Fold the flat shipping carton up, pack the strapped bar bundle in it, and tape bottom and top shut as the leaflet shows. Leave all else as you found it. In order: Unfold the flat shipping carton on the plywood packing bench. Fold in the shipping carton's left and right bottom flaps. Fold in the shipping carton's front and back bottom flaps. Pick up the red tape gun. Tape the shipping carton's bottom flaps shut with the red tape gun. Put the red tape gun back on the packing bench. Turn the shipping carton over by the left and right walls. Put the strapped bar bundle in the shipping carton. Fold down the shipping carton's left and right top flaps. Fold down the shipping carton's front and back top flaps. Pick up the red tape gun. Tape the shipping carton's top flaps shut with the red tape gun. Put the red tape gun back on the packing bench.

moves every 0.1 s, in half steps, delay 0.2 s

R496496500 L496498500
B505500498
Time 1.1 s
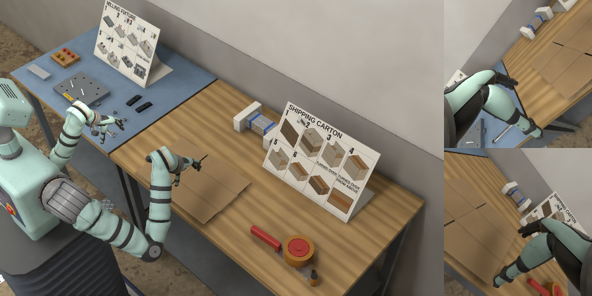C547 R450856548500600500569500572081t513490603i518589604m503590605e422859476 L375859606500600500431500428081t513510603i518411604m503411605e314872578

B517498495
L502498504 B529497492
B532497490
B525497492
B512498496
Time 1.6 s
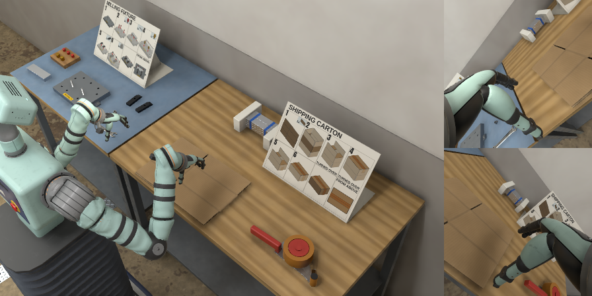C547 R456855550500600500570500571081t513490603i518589604m503590605e426859480 L382858610500600500430500429081t513510603i518411604m503411605e320872582

hold
R477484481
hold
hold
hold
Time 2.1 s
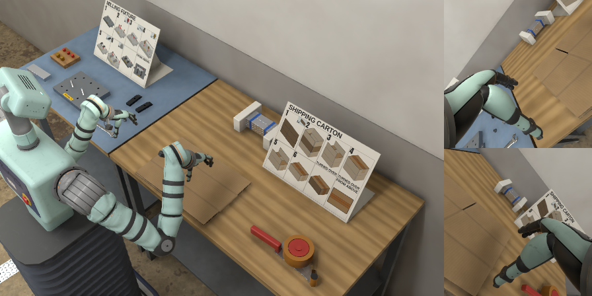C547 R460855551500600500571500570081t513490603i518589604m503590605e431859481 L386858612500600500429501430081t513510603i518411604m503411605e326872585

hold
hold
hold
hold
L494496498t501500500i500499500
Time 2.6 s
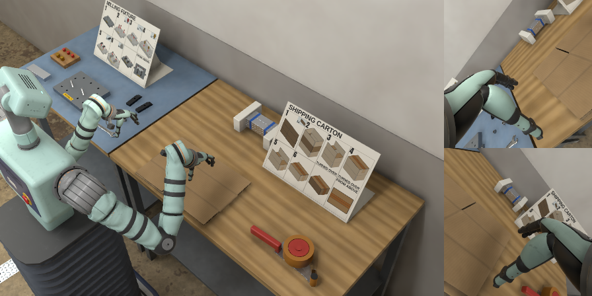C547 R462856553499600500571501570081t513490603i518589604m503590605e431859482 L388859614500600500429499430081t513510603i518411604m503411605e326872586

Lt517490502i501494498m500497500
Lt542465496i502486493m500488497
Lt550439481i504474483m500473491
Lt531423465i504476482m500467484
Lt498430461m500474484
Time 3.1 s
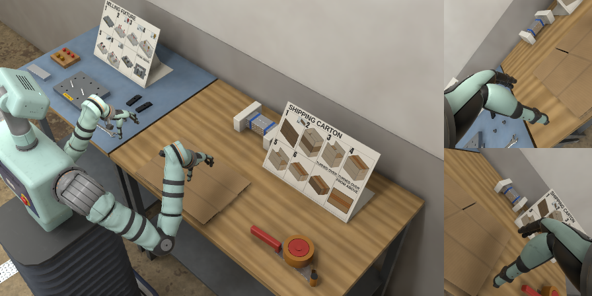C547 R461856553500600500571500570081t513490603i518589604m503590605e431859482 L388859613500600500429500430078t540494604i519403601m503404604e326872586

Lt482455474i501493493m500489491
Li500496495m500494494
Lt492493496i500497496
Rt501500500i500501500 Lt495497498
Rt517510502i501506498m500503500
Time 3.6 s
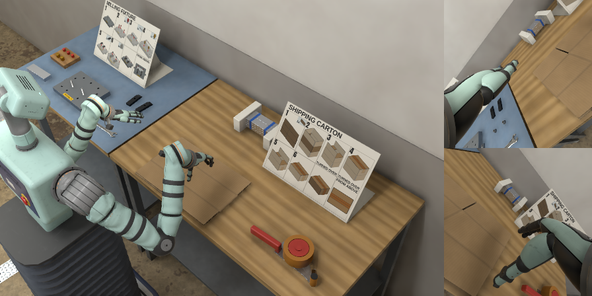C547 R461856552500600500571500570081t513490603i518589604m503590605e431859482 L387858613500600500429500430025t550415564i522381583m503373588e326872586

Rt542535496i502514493m500511497 Lt498499500
Rt550561481i504526483m500527491 Lt499499500
Rt531577465i504524482m500533484
Rt500569462m500527484
Rt484544474i501507493m500511491
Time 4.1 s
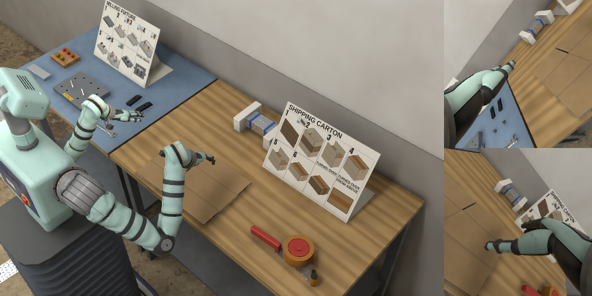C547 R461856553500600500571500570067t560528596i520607594m503608601e431859482 L388859613500600500429500430025t547413563i522380581m503371586e326872586

Ri500504495m500506494
Rt490507497i500503496 Lt501500500
R498496510500496498500t493504499 L496500500
R505494542500486490500 L492508502502504500500
R510492572499476482500 L488516504502508500500t498499500e463508539
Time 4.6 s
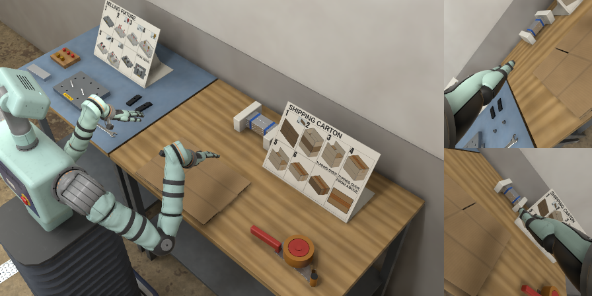C547 R461856553500600500571500571027t550585564i522620582m503629586e431859482 L388859613500600500429500430025t547413563i522380581m503371586e326872586

R511492576499472476500 L486520506502510500500t497499500e454506549
R512494570499472472500t500501499 L486522506502510500500e452502546
R512494558499474470500t501500499 L486520504502510500500e455500543
R512494550499476470500 L484520503502510502500t501501500e457498541
R513494544499476470500 L484520501502510502500e459498535
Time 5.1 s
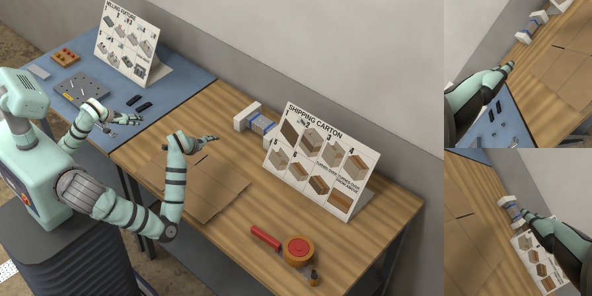C547 R466855571519598500552490585025t547587563i522620581m503629586e433858492 L385864615499600503424501435024t545412563i522380581m503371586e317873595

R511494542497476470500t499500500 L486518502502510500500e463496527
R509494538495478468500 L488518504502510500500t501500500e465496523
R509494536495478468500 L488518506502508502500e469496521
R507494532497478470500 L486516506502508502500
R505494530495478470500 L486516504502510502500
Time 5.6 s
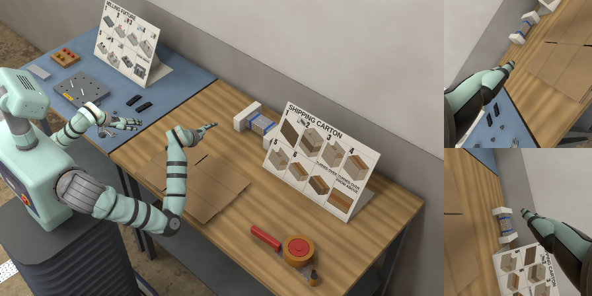C547 R470854583545589503529482594025t546587563i522620581m503629586e436854496 L382870616498600505418502443025t546413563i522380581m503371586e306872604

R503492526495478470500 L488516502502510502500
R503492524495478470500 L488514502502508502500
R501494524493478470500 L488514504502508502500
R501494522493478470500 L488514504502510502500
R499492520495478470500 L488514504502510502500
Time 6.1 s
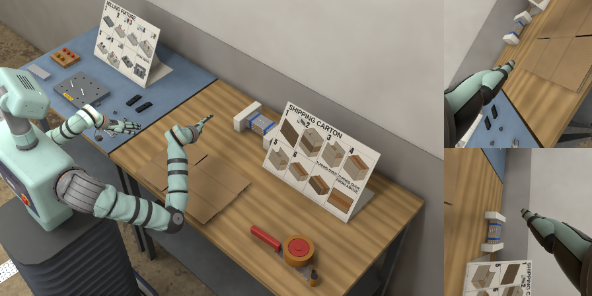C547 R473852591568573510503483599025t546587563i522620581m503629586e439851497 L379875617497600508413501450025t546413563i522380581m503371586e298871608

R499494518493478470500 L488514504502510502500
R497494516493480470500 L490512502502508502500
R496494514493480470500 L490512502502508502500
R496494514493478472500 L490512502504510502500
R496496512493478472500 L490510502504510502500
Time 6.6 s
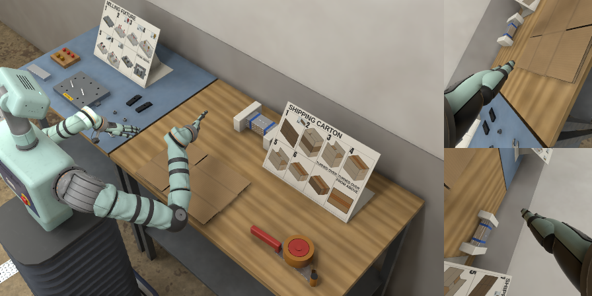C547 R473851597583552521480493598025t546587563i522620581m503629586e442847496 L376880618495599510409500458025t546413563i522380581m503371586e292870611

R494498510493478472500 L490510502502508504500
R494498510491478470500 L492512502502508504500
R494498508491480470500 L492510502502510502500
R492500506491480472500 L490510502502510502500
R490500504491478472500 L492510500502508502500
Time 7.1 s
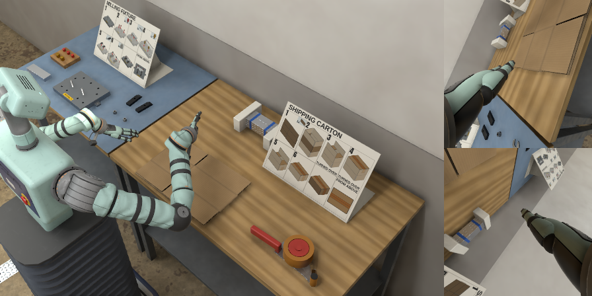C547 R472850601589530536460510591025t546587563i522620581m503629586e445843493 L374883619493599514406498466025t546413563i522380581m503371586e287868613

R490500504493476472500 L492508500502508504500
R492502502493478472500 L492508500502510504500
R492504500491478472500 L492508502502510502500
R490506498491478472500 L492508502502508502500
R492504498493480474500 L494506500502508502500
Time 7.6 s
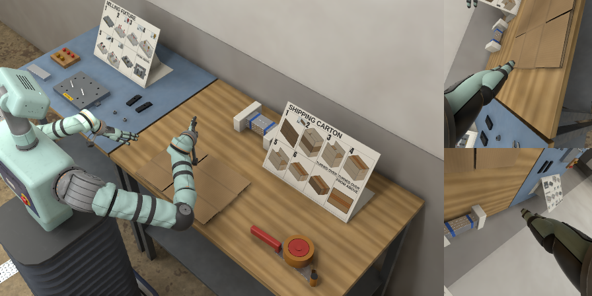C547 R470850603585509552448529580025t546587563i522620581m503629586e448838490 L372887620492598516403496475025t546413563i522380581m503371586e284866615

R494500498494488486500 L496502500
L498500500
hold
R498498500500500500500
L498496498
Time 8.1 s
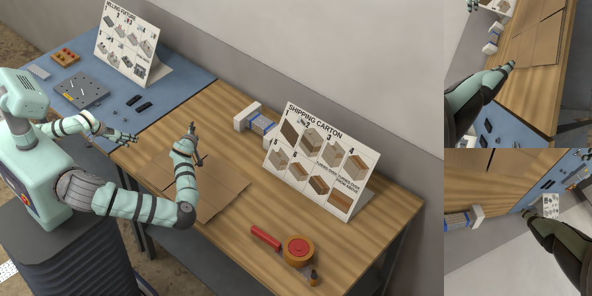C547 R469851603579500562444541572025t546587563i522620581m503629586e450833488 L371888620491598517402495479025t546413563i522380581m503371586e282865616

hold
R498494498
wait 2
R496496498500498498500
R494500496496490488500 L496502500502504502500
R492506494493482478500 L494506500502508504500
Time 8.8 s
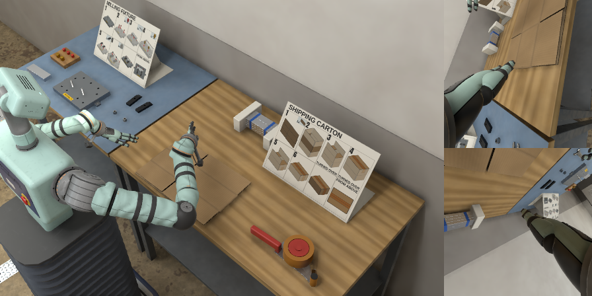C547 R469851603579500562444541572025t546587563i522620581m503629586e450833488 L371888620491598517402495479025t546413563i522380581m503371586e282865616

R490508494491478472500 L494506500502510504500
R490510492491476472500 L494506500502508502500
R492512490491476474500 L494506500502508502500
R492512486491476474500 L496506500502510504500
R493512484491476472500 L496506500502510504500
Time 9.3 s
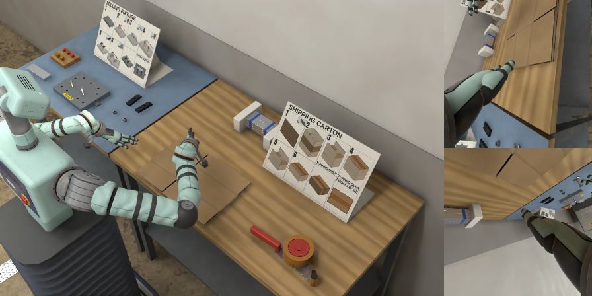C547 R467853602567490574443557559025t546587563i522620581m503629586e452829486 L370890620490598520401493485025t546413563i522380581m503371586e281864617

R493512484491474474500 L494508500502508504500
R493514484489474474500 L494508498502508504500
R495516482489474474500 L496506498502510502500
R495518478489476476500 L496504500502510502500
R495518476489476476500 L496506500502508504500
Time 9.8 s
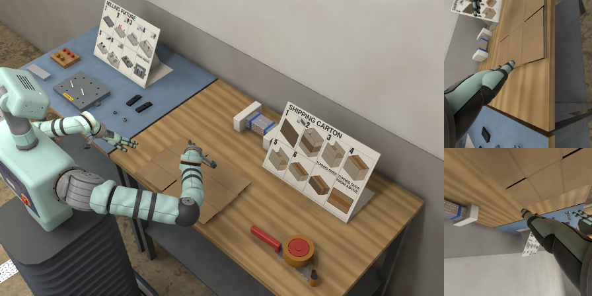C547 R464857599544483588448576540025t546587563i522620581m503629586e454821483 L369893620488597522401489494025t546413563i522380581m503371586e280863619

R495516476491474476500 L496506500502508504500
R497518474489472476500 L496506498502510504500
R499518470489472476500 L496504498502510504500
R499518468489474476500 L498504498502508502500
R499520466489474478500 L498504498502508502500
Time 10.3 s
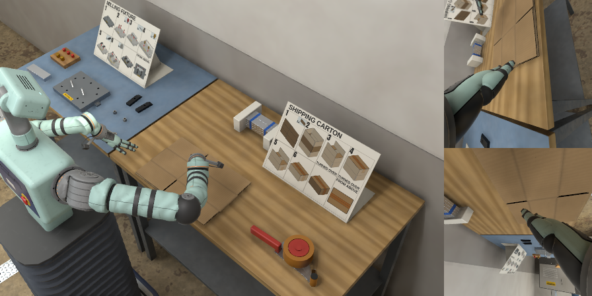C547 R462863593517485598461590520025t546587563i522620581m503629586e456814481 L368895621487596525401486503025t546413563i522380581m503371586e280861620

R499520466487472478500 L496506498502510504500
R499518464487472478500 L498506498502510504500
R501520462487472478500 L498506500502508504500
R503520458487472480500 L498506500502508502500
R503518456487472480500 L498504498502508502500
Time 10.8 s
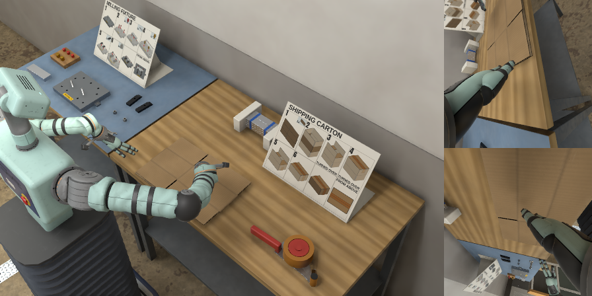C547 R462870583489496599479598502025t546587563i522620581m503629586e456808479 L368897620486595529402482511025t546413563i522380581m503371586e280860622

R504520454487472480500 L498504498502508504500
R504520452487472480500 L498506498502510504500
R504518450485472481500 L498506496502510504500
R506518448483470481500 L498504498502508504500
R508518446483470481500 L500504498500508502500
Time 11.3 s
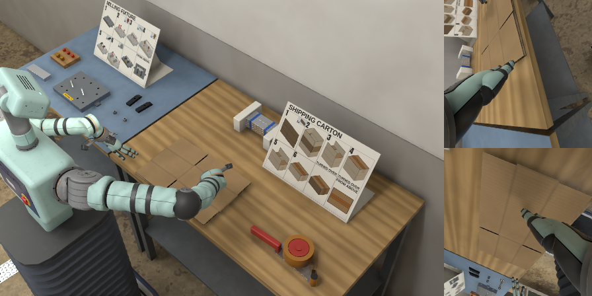C547 R462877571464513592500599486025t546587563i522620581m503629586e456804477 L368899620485594532404479519025t546413563i522380581m503371586e281860623

R506516444483472483500 L500506498500510502500
R506516442483472483500 L498506498502510504500
R506516442483472483500 L498506496502508504500
R506512444482474485500 L500506496502508504500
R506510450482476489500e500484504 L500504498502508502500
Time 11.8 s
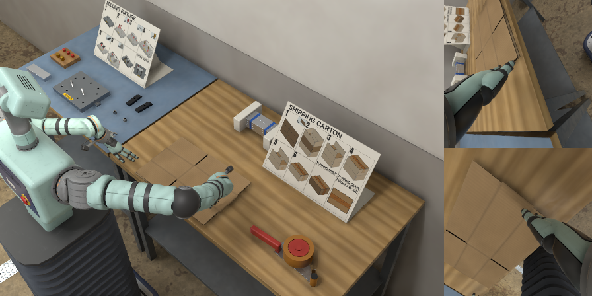C547 R464883555444534575522594473025t546587563i522620581m503629586e456800476 L368902620485593534407475527025t546413563i522380581m503371586e282859624

R503504470490486494500e502488508 L500502498500506502500
R498500492496496498500e500494504
R496498500 L498498500500500500500
hold
R498498500498500502500
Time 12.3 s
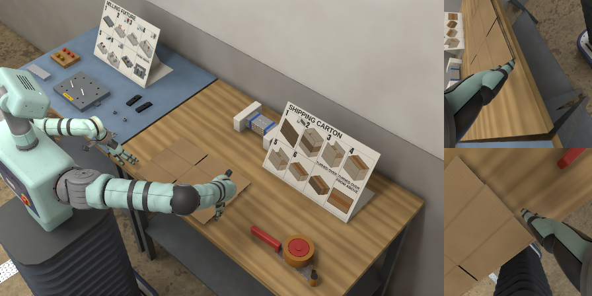C547 R465887544436547561534588468025t546587563i522620581m503629586e456797476 L369903619485592536409472532025t546413563i522380581m503371586e283859624

R504502504490500508500 L498502496
R510506510481500515500 L500506494
R509508516479500521500 L502508494
R507510520477500521500 L502510496
R505514520477500521500 L500510498
